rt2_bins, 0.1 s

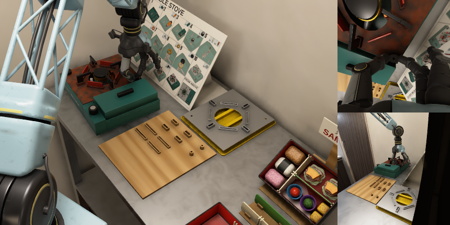R 774 285 97, 0 -1 -100, 100 -2 0, 21, tips 0 -23 176, 30 95 176, 0 21 177, -30 95 176. Camera -116 -457 969, 61 41 -68, 56 -83 1

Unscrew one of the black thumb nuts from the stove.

0 128 128 127 128 128 119 220 128 126 128 128 128 128 128 130 128 128 128 128
